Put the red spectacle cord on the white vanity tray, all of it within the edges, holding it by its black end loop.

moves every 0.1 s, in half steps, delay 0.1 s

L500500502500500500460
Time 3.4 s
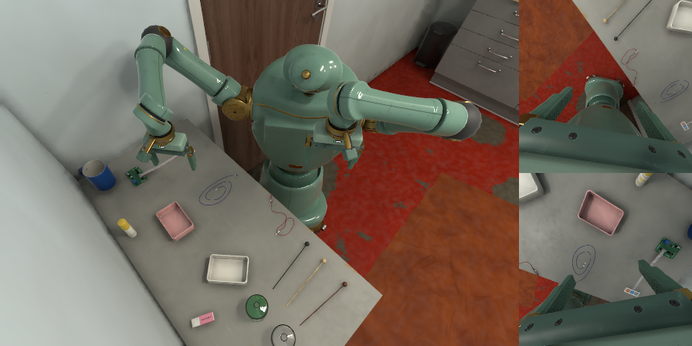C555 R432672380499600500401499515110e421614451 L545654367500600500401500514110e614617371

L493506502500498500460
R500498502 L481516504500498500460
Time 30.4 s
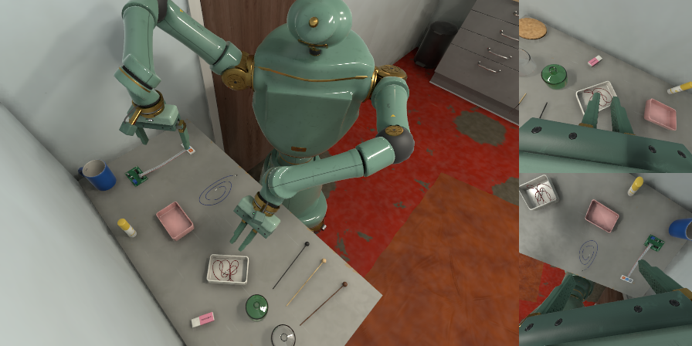C555 R432647379500600500401500515110e424587451 L482683320447571452424486563020e580630364

hold
hold
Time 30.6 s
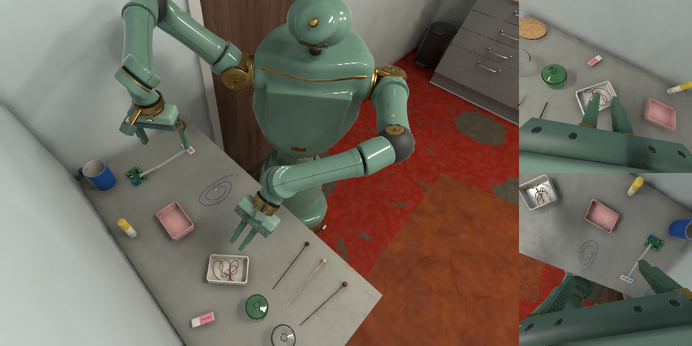C555 R432647379499600500401499515110e424587451 L482683320448571452424486563020e580630364

hold
hold
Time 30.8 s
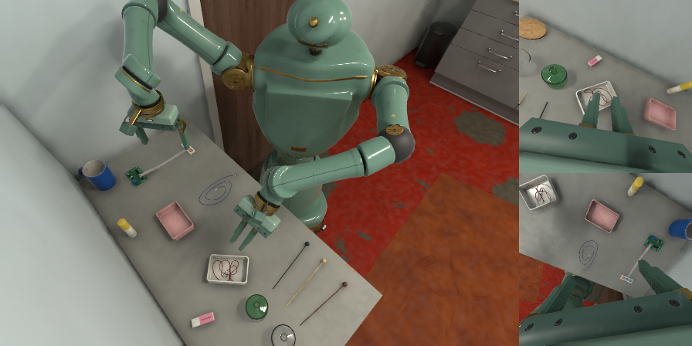C555 R432647379499600500401499515110e424587451 L482683320448571453424486563020e580630364

hold
hold
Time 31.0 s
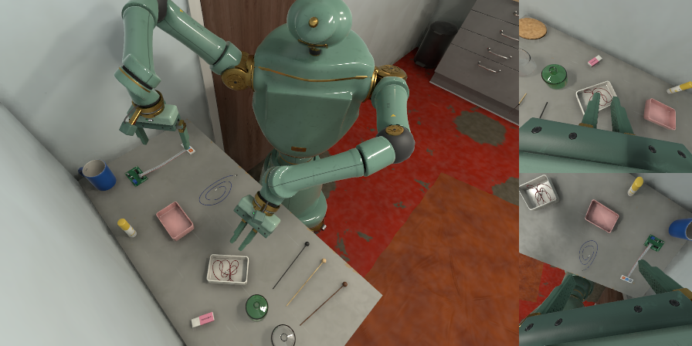C555 R432647379499600500401499515110e424587451 L482683320448571453424486563020e580630364

hold
hold
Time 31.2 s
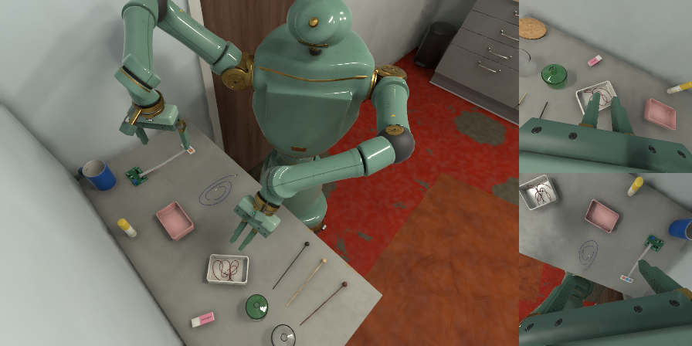C555 R432647379499600500401499515110e424587451 L482683320448571453424486563020e580630364

hold
hold
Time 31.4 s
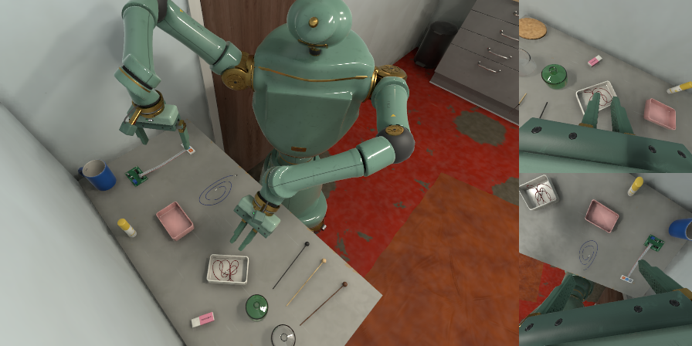C555 R432647379499600500401499515110e424587451 L482683320448571453424486563020e580630364

hold
hold
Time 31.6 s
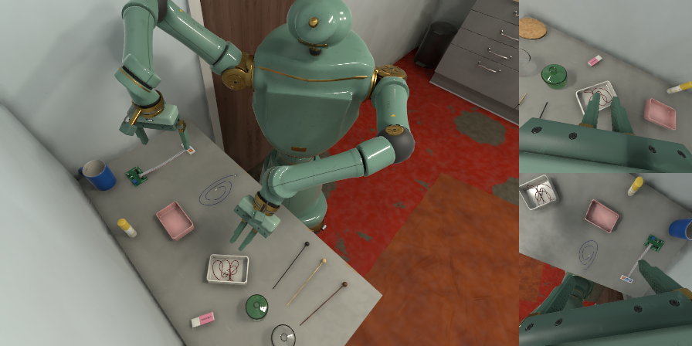C555 R432647379499600500401499515110e424587451 L482683320448571453424486563020e580630364

hold
hold
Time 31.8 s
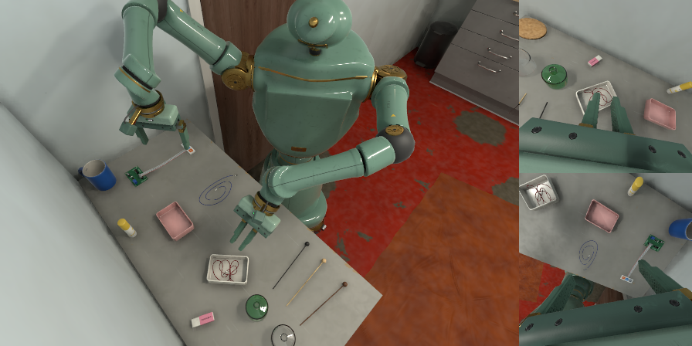C555 R432647379499600500401499515110e424587451 L482683320448571453424486563020e580630364

done
